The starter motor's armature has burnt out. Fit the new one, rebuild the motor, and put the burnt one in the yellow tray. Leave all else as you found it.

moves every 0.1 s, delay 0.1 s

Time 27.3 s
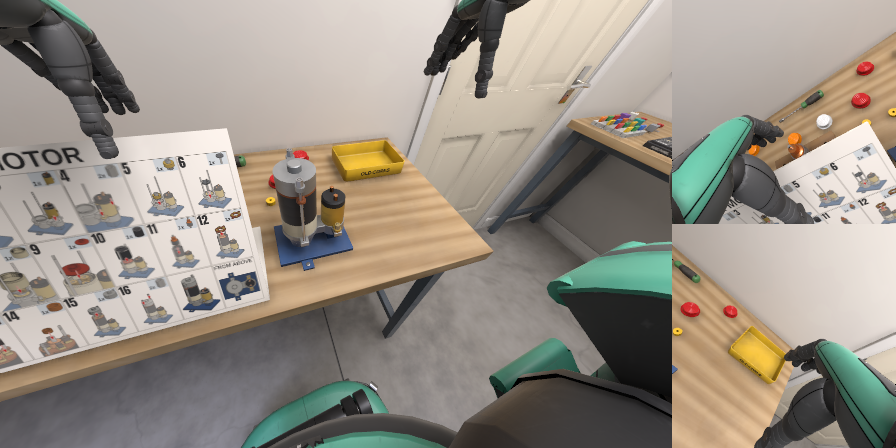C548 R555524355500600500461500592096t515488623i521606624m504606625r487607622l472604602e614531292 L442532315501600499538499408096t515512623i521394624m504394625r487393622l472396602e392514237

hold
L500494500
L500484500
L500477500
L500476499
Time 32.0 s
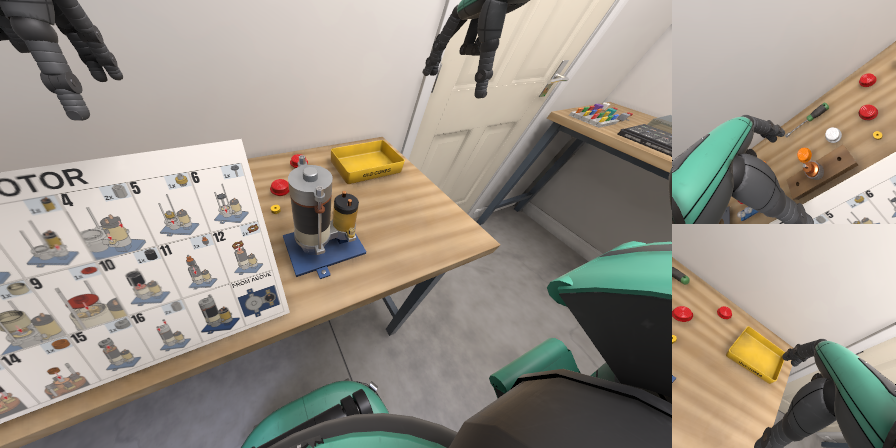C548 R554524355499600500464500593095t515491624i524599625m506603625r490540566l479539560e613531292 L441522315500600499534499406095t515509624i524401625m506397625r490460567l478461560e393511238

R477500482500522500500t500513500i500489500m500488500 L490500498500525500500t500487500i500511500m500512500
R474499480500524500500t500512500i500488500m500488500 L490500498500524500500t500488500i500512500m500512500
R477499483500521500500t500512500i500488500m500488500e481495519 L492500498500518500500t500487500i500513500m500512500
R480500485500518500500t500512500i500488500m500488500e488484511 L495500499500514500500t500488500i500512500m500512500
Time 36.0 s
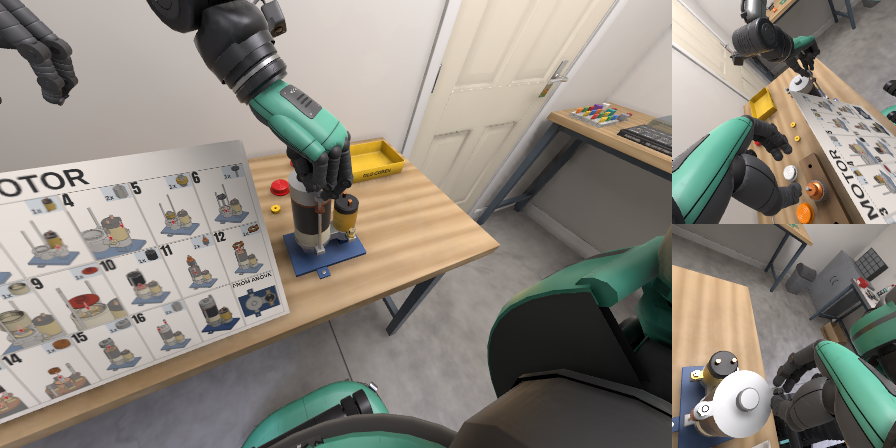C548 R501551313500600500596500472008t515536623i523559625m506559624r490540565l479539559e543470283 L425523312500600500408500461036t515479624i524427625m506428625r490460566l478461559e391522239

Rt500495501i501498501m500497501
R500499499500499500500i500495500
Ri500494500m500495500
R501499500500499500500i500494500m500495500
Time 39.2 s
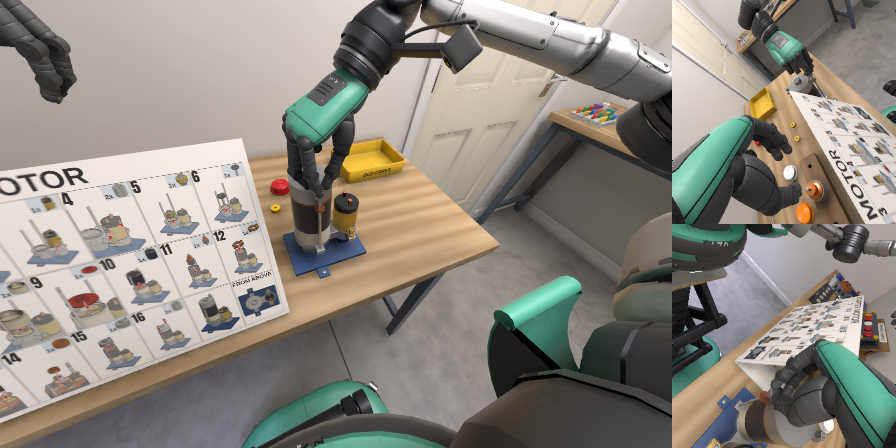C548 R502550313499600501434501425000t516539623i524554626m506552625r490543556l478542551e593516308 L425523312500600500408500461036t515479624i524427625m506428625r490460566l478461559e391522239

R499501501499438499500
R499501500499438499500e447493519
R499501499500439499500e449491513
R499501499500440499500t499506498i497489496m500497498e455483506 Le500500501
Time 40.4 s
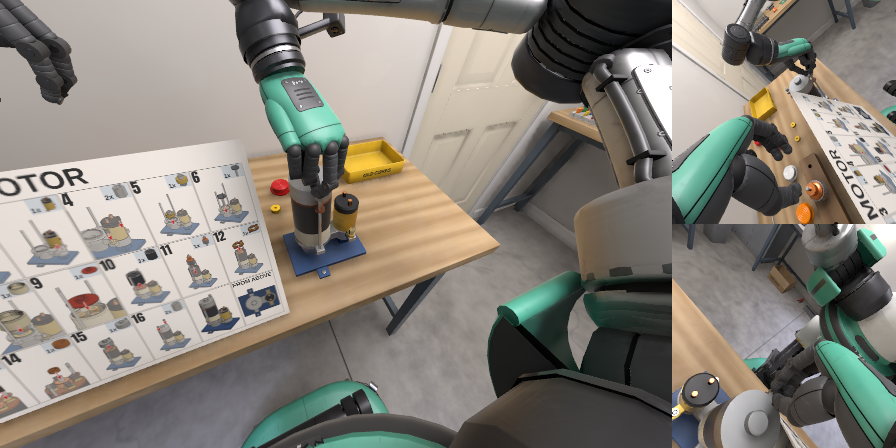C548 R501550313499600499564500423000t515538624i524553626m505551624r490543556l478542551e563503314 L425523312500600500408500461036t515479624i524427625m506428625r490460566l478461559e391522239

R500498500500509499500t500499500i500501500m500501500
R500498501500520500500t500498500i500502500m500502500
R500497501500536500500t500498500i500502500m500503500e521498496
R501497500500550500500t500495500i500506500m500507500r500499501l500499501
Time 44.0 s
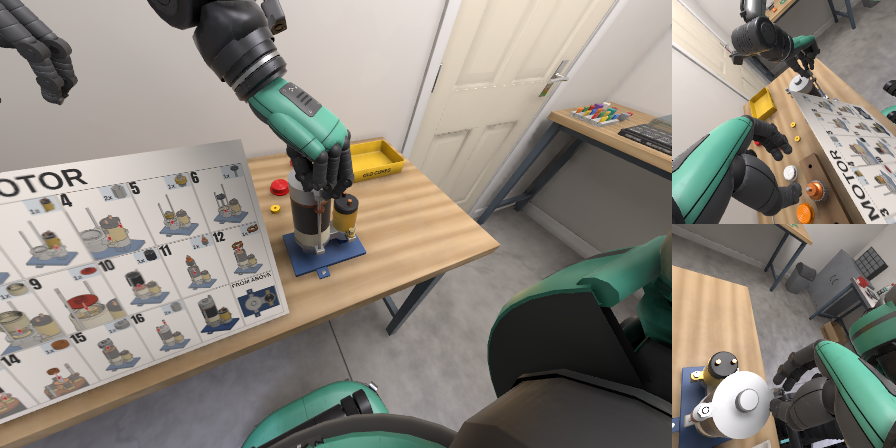C548 R501550313500600500596500472016t515531625i524562626m506562625r490540566l478539560e543470283 L425523312500600500408500461036t515479624i524427625m506428625r490460566l478461559e391522239

R500499498
hold
hold
R500500500
hold
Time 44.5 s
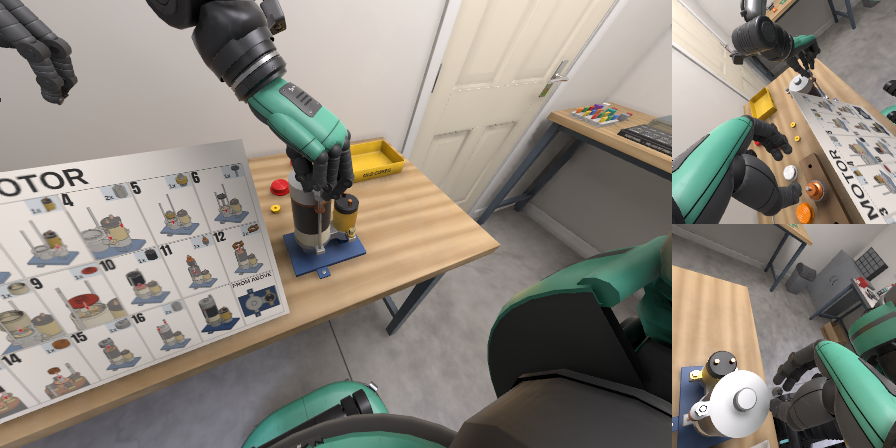C548 R501550312500600500596500472016t515531625i524562626m506562625r490540566l478539560e543469283 L425523312500600500408500461036t515479624i524427625m506428625r490460566l478461559e391522239

Rt500506500i500494500m500495500
R500500500500499500500
Rt500506500i500494500m500495500
R500500500500499500500t500506500i500499500m500495500
R500500500500498500500t500502500m500495500
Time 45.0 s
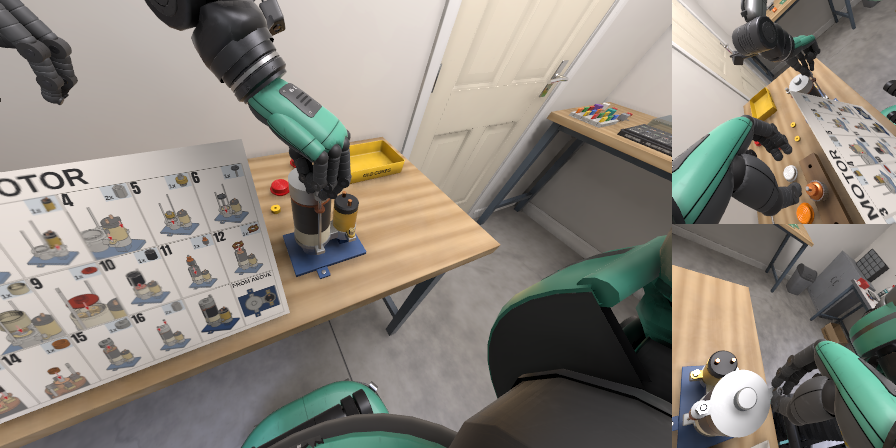C548 R501550312500600500596500473004t515537625i524558626m506556626r490540566l478539560e543469283 L425523312500600500408500461036t515479624i524427625m506428625r490460566l478461559e391522239

R500500500500498500500t500500499m500494499e503502504
R501500500500490500500t501506498i499495499m500499499e509504509
R501500500500475500500t501511497i499492498m500498498r500500497l501500497e519508517
R500500500500459500500t501512497
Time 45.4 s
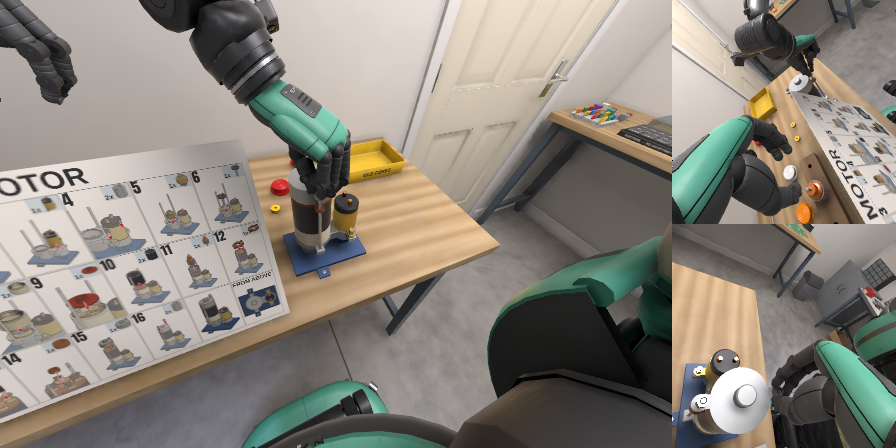C548 R502550312500600500599500485002t515538625i524557626m506554625r490540566l478539560e545470285 L425523312500600500408500461036t515479624i524427625m506428625r490460566l478461559e391522239

R501500499500448500500r500500497e529505511
R501499499500442501500t501511496m500497498r500500497l501501497e538507513
R501499500500440501500t499513496i498492497e546515518
R499500502501439501500t498512496m500498499r500500497l500500498e551524520
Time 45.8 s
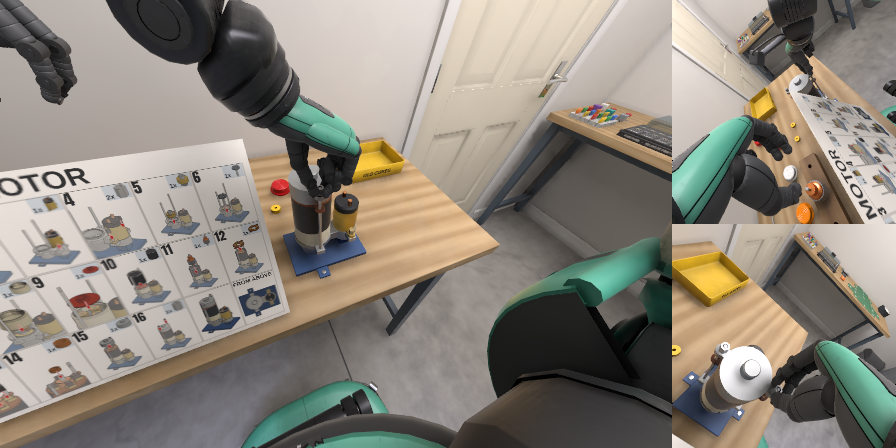C548 R502550312500600499582500557001t516540625i524559627m506551623r490540561l479540556e557473291 L425523312500600500408500461036t515479624i524427625m506428625r490460566l478461559e391523239

R499500502500439501500i498489496r500500497l500500498e556532519
R500499501500439501500t504510496m500498499l500500498e561540516
R500499501501439501500t506510497r500501498l500501498
R500499501501440501500
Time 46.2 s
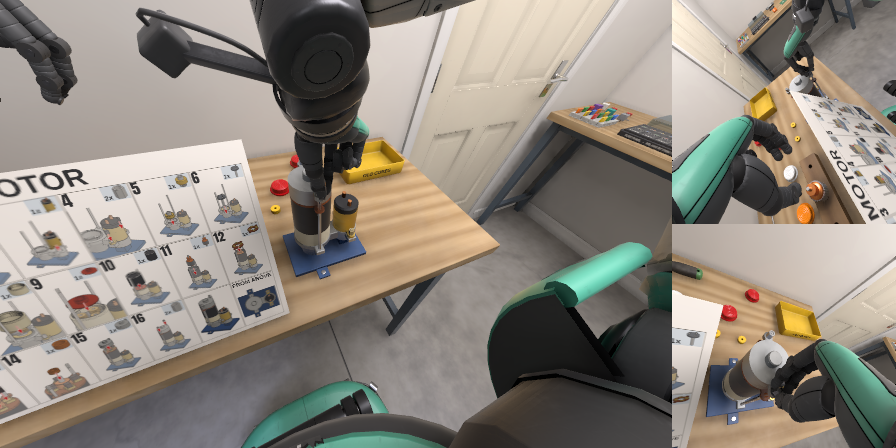C548 R502551312500600499495501600000t511541624i525556626m506550623r490540558l479540553e587491299 L425523312500600500408500461036t515479624i524427625m506428625r490460566l478461559e390522239

R499499501501441501500
R499499501500443500500t507511496r499501499l500501499
R499499501500445500500e532535489
R499499501500446501500
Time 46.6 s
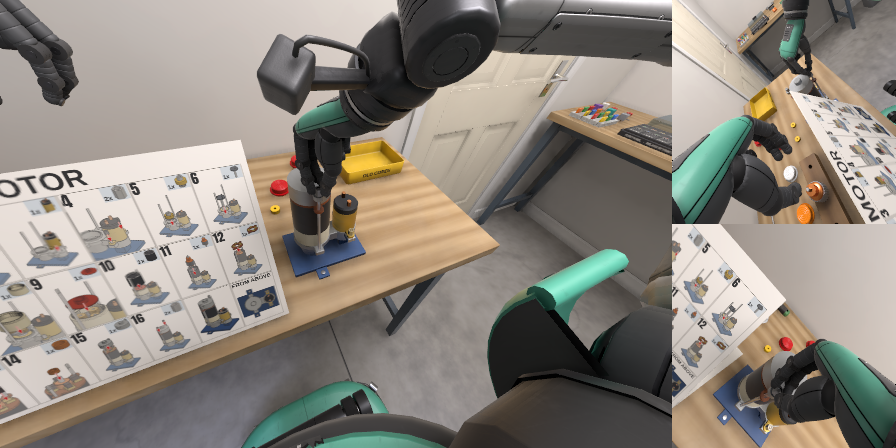C548 R502550312501600500429501571000t512540624i525556626m506549622r490541557l478541552e603506297 L425523312500600500408500461036t515479624i524427625m506428625r490460566l478461559e390522239

R499499500501447501500t507512496m500500501r500501499
R499499500501447501500e496516509
R499499500500445500500e487514518
R498500500500441500500
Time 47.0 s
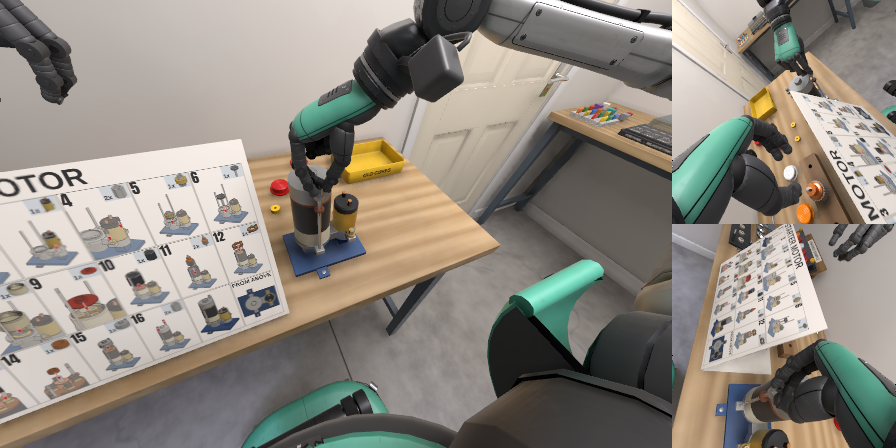C548 R502550313501600500400501491000t513540624i525557626m506549623r490542556l478542551e606516298 L425523312500600500408500461036t515479624i524427625m506428625r490460566l478461559e391522239

R498500500500439500500
R498499499500439501500e459497528
R499499499500439500500t507512496i497490496
R499500498500438500500e449496524
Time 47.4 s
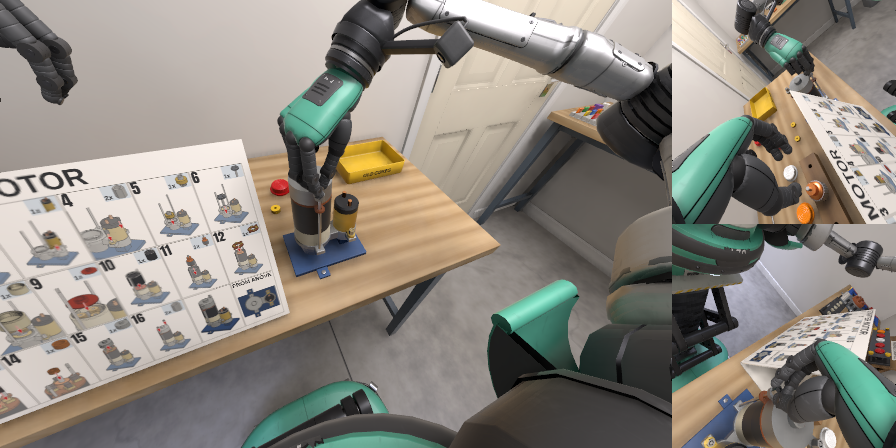C548 R501550313499600500435500424000t514540624i525557626m506549623r490542556l478542551e595517307 L425523312500600500408500461036t515479624i524427625m506428625r490460566l478461559e391522239

R499500498500438500500e448493520
R500500498500439499500e450492514
R500500498501441499500e455491509
R500500498501444499500e461473499
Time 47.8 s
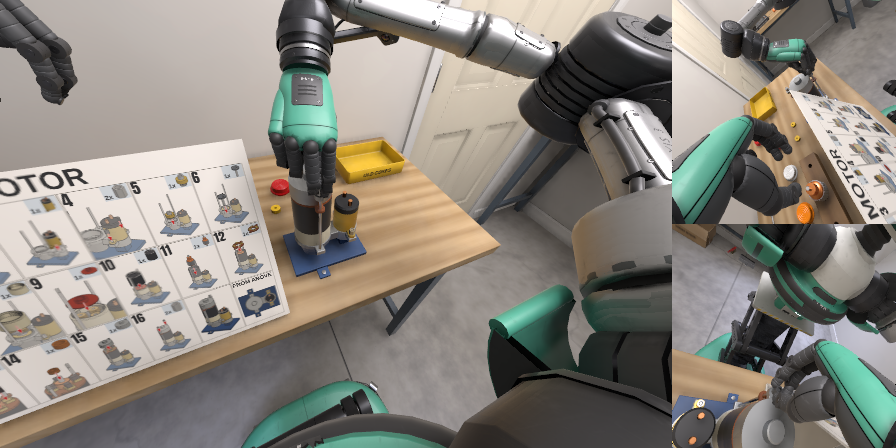C548 R501550313499600499529500404000t515540624i524557626m506549623r490542556l478542551e569514316 L425523312500600500408500461036t515479624i524427625m506428625r490460566l478461559e391522239

R501499499501456499500e473459490
R502499500501477499500
hold
hold
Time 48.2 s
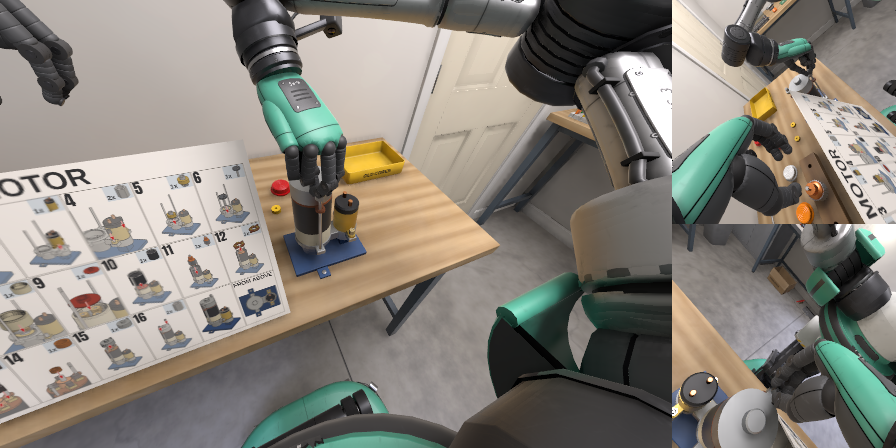C548 R501550313500600499564499424000t515540624i525557626m506549623r490542556l478542551e562504314 L425523312500600500408500461036t515479624i524427625m506428625r490460566l478461559e391522239

hold
R502500500501501500500t503507498i499494498
R502500500501503500500t500501500i500499500e503496498
R502499500501510500500t500499500i500501500m500501500
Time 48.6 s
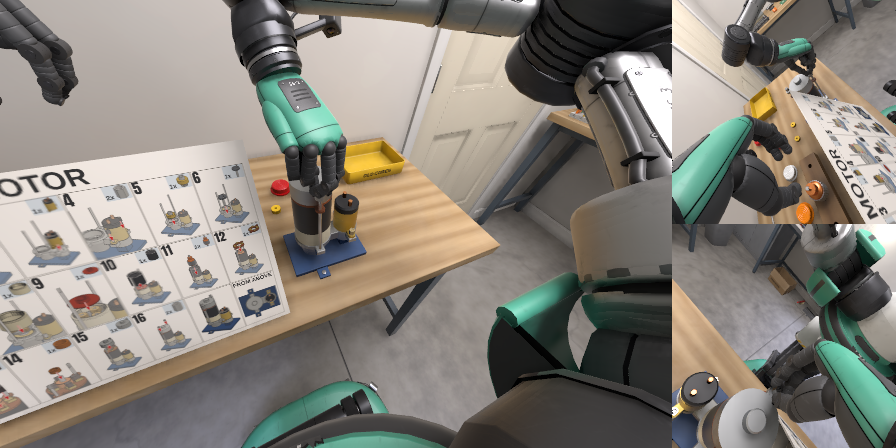C548 R501550313500600499564499423000t515539625i525558626m506549623r490542556l478542551e562503314 L425523312500600500408500461036t515479624i524427625m506428625r490460566l478461559e391522239

R502498501500521500500t501499500i500502500m500502500
R502497501500537500500t501498499i500503499m500503500e522500497
R501497501501551500500t501498500i500503500m500504501
R501498501501558500500t501494499i499505500m500510501r500498502l500499502e542500490
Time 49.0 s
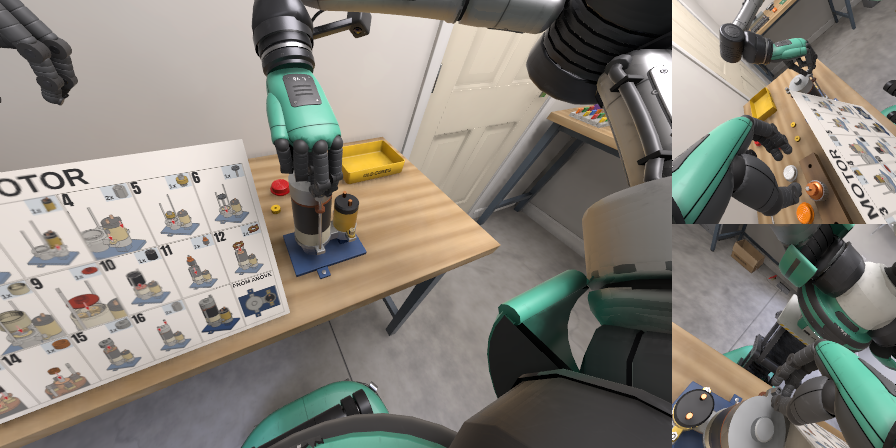C548 R501549313500600500520500402005t515536624i525560626m506552623r490542556l478542551e571503312 L425523312500600500408500461036t515479624i524427625m506428625r490460566l478461559e391522239

R502498501500559500500t500495500i499502500m500510501r500498506l500499503
R502499500500559500500m500507501e550502481
R501499500500559501500t500499500l501498503
R501499500500560501500r500500502l501498503e549505473
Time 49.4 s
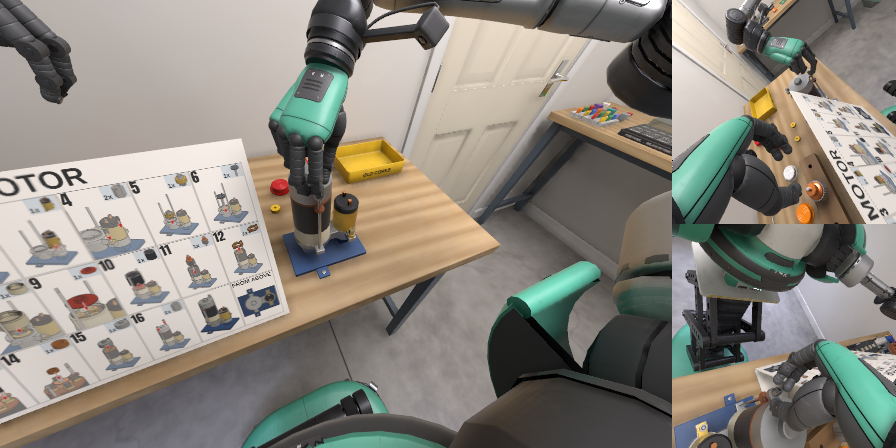C548 R501549313501600501440501420016t515531624i524563626m506562625r490540562l478540555e590504305 L425523312500600500408500461036t515479624i524427625m506428625r490460566l478461559e391522239

R501499499500559501500r500500502l501499503e545511474
R501498498500558501500r500500502
R501498499500557501500r500500502l500500502
R500499498500553501500r500500502
